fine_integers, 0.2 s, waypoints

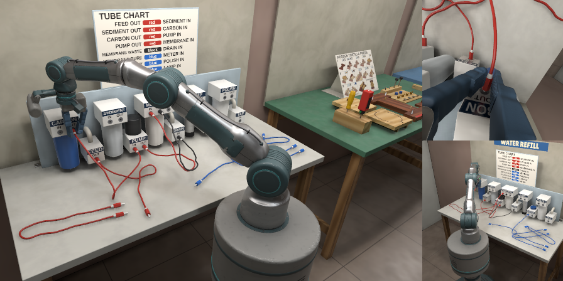R 522 556 204, 6 1 -100, -22 98 0, 12. Base. Camera -648 506 796, 80 -35 -49, -37 -93 6
52179,55643,20364,-3399,30581,100,1195,0,0,0

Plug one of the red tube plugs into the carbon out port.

52675,55811,20443,-3421,30561,111,0,4,2,-1
